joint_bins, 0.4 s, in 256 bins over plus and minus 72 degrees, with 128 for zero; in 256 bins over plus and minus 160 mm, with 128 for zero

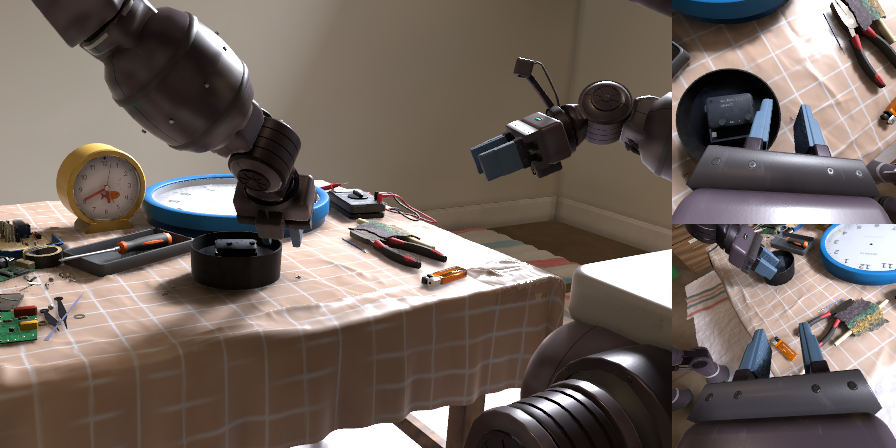R joints 32 35 -9 127 63 -46 138, 572 -113 616, 41 81 -42, 89 -45 0, 36. L joints 108 68 -110 113 -14 -38 -81, 669 151 520, 55 -43 -72, -62 -78 -1, 30. Torso joints 6. Camera -235 610 812, 83 -50 -27, -50 -86 4

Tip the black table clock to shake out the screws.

128 128 128 128 128 128 128 99 131 140 126 151 130 118 122 110 128
